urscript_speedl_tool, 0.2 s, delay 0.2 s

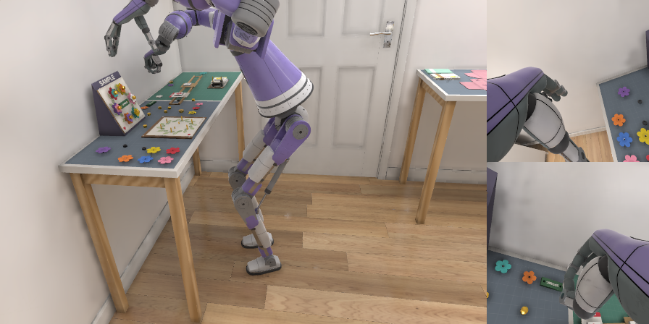R -440 379 1600, -4 100 2, -88 -5 48, 0, tips 18 40 106, 19 51 108, 7 44 71, -10 40 62. L -324 166 1012, 0 100 0, 99 0 13, 96, tips 15 12 123, 21 -106 124, 4 -106 125, -13 -107 122. Base. Camera 1346, -2 48 88, 100 5 0

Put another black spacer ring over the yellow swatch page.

speedl(in_tool([0.183, -0.130, 0.047, 0.00, 0.03, -0.67]), a=5) # right
rq_move(221) # right
set_thumb([0.000, -0.018, 0.000]) # right
set_index([-0.006, 0.023, 0.000]) # right
set_middle([0.000, 0.000, 0.000]) # right
set_ring([-0.001, 0.000, 0.005]) # right
speedl(in_tool([0.000, 0.000, 0.000, 0.00, 0.00, 0.00]), a=5) # left
rq_move(0) # left
set_thumb([0.000, 0.000, 0.000]) # left
set_index([0.000, 0.000, 0.000]) # left
set_middle([0.000, 0.000, 0.000]) # left
set_ring([0.000, 0.000, 0.000]) # left
set_base([0.000, 0.000, 0.00])
